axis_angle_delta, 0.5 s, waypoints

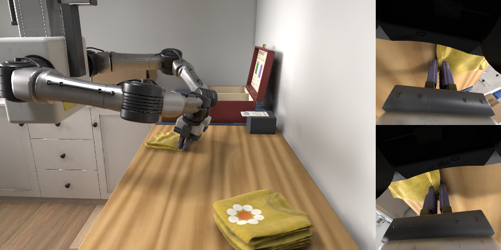R 481 -10 19, -31 8 -95, 92 -23 -32, 9. L 506 92 19, -32 8 -94, -91 23 33, 9. Base. Camera 573 -1026 427, -7 95 -31, 100 7 -1

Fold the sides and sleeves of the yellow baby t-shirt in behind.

right position: -0.4 0.0 -0.1; rotation: 0.43 0.90 -0.02 1.3; gripper: 0.6
left position: -0.5 0.1 -0.2; rotation: 0.39 0.92 0.00 0.8; gripper: 0.6
base: 0.0 0.0 0.0
